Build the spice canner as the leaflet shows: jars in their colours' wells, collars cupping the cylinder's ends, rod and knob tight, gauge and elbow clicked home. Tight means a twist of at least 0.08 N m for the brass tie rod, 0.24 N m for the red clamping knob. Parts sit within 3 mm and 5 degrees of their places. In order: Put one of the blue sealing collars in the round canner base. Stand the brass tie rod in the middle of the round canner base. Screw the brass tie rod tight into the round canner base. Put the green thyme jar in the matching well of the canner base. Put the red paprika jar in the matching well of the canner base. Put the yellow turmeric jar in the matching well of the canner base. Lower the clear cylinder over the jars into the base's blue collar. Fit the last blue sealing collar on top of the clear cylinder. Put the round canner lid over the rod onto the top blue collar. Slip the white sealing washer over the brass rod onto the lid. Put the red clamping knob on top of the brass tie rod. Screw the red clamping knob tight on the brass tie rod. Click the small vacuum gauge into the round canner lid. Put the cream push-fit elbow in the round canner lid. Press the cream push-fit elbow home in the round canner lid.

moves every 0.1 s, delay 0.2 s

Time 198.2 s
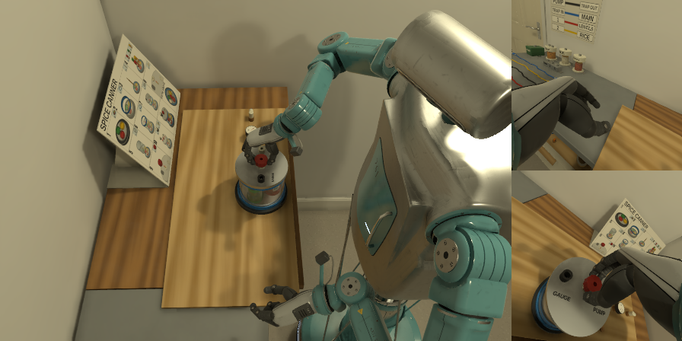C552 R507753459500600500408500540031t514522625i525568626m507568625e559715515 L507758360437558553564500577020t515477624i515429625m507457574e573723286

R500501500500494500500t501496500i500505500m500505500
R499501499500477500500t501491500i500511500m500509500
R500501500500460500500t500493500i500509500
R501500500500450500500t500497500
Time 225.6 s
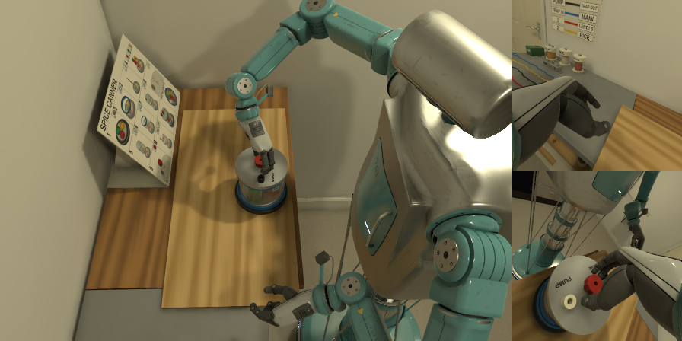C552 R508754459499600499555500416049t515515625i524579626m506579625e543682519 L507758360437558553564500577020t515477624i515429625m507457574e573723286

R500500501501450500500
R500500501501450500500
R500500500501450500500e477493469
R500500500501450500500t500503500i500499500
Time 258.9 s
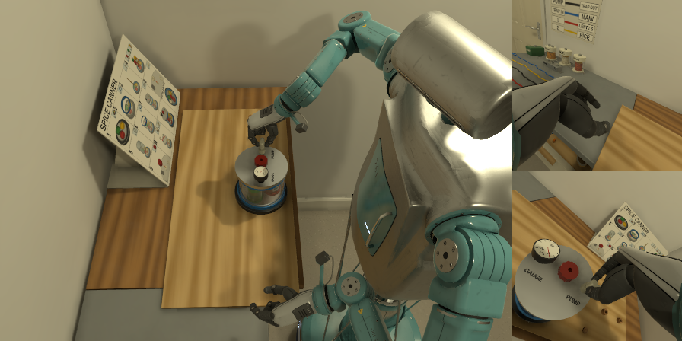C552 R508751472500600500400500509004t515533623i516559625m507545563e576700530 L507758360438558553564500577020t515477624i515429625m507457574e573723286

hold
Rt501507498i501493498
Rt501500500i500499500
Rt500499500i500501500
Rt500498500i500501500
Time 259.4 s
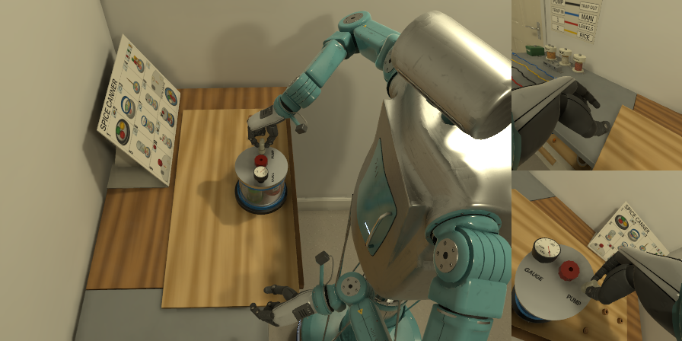C552 R508751472500600500400500509005t515533624i516559625m507545563e576700530 L507758360437558553564500577020t515477624i515429625m507457574e573723286

Rt500498500i500502500
Rt500497500i500502500
Rt500492500i500510499m500499504
Rt500493501i500509500
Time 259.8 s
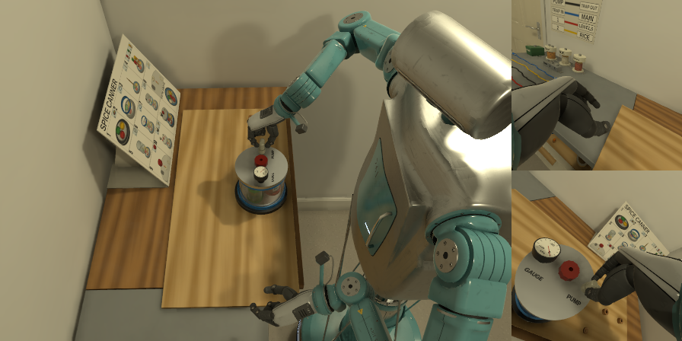C552 R508751472500600500400500509008t515530624i516562625m507545563e576700530 L507758360437558553564500577020t515477624i515429625m507457574e573723286

Rm500499508
Rm500499507
Rm500500506
Rm500500504
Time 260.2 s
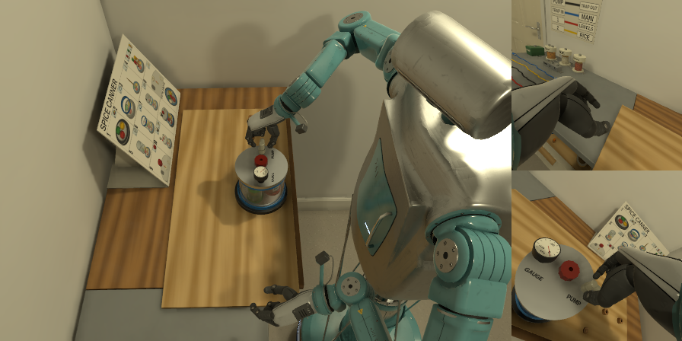C552 R508751472500600500400500509019t515523625i516570625m507543570e576700530 L507758360437558553564500577020t515477624i515429625m507457574e573723286

hold
hold
R500494500
R499488500
R495487500
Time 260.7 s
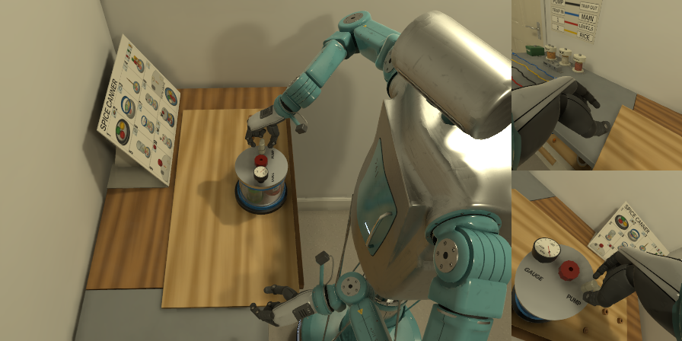C552 R508751472500600500400500509019t515523625i516571625m507543574e576700530 L507758360437558553564500577020t515477624i515429625m507457574e573723286

R490489500
R486494500
R486498501
R491503501
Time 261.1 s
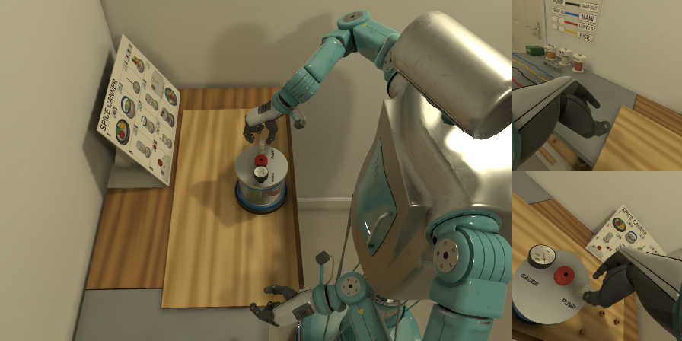C552 R505746472500600500400500509019t515523625i516571625m507543574e573700529 L507758360437558553564500577020t515477624i515429625m507457574e573723286

R497506500
R500508500
R501511500
R501514501
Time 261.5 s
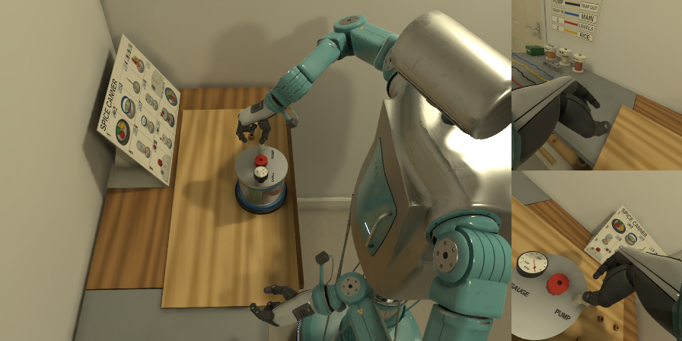C552 R502747473500600500400500509019t515523625i516571625m507543574e572702528 L507758360437557553564500577020t515477624i515429625m507457574e573723286

R501516501
Rt501500500
hold
hold
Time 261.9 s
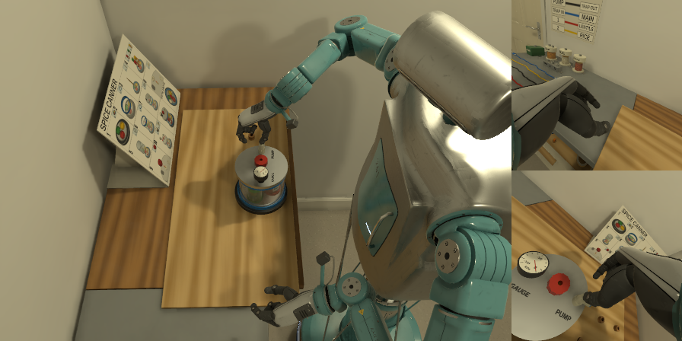C552 R502747472500600500400500509019t514523624i516571625m507543574e572702528 L507758360437557553564500577020t515477624i515429625m507457574e573723286

hold
R501508502t502500501
R502502501
R507498500
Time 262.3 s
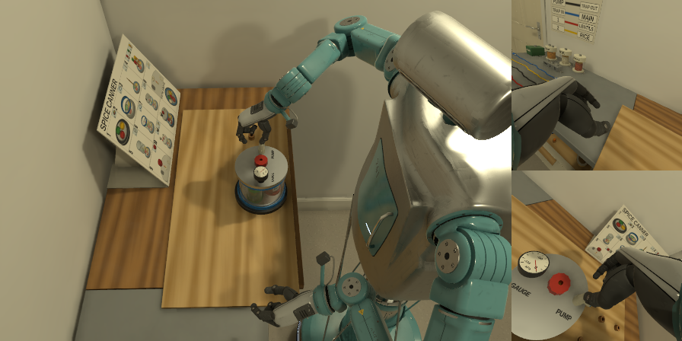C552 R502747472501600500400501509019t514523624i516571625m507543574e572702528 L507758360437557553564500577020t515477624i515429625m507457574e573723286

R514497499t501499501
R516500499
R512507500t499500500
R507513500
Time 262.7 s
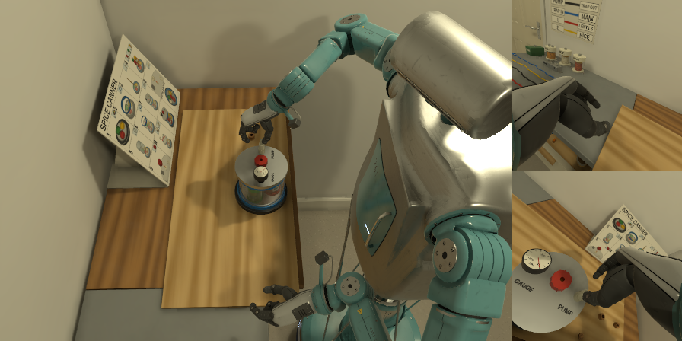C552 R506747472500600500400500509019t516523625i516571625m507543574e574700530 L507758360437557553564500577020t515477624i515429625m507457574e573723286

R502514500
R500508500
R500503500
hold
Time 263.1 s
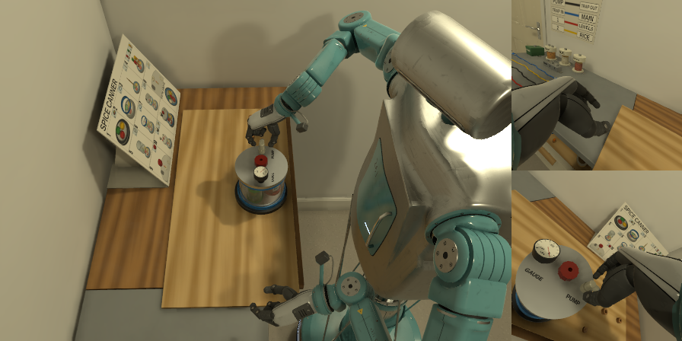C552 R508751472500600500400500509019t515523625i516571625m507543574e576701530 L507758360437558553564500577020t515477624i515429625m507457574e573723286

Rt500504500i499498500
Rt500506500i499496500
Ri500495500
Rt500505500i500495500
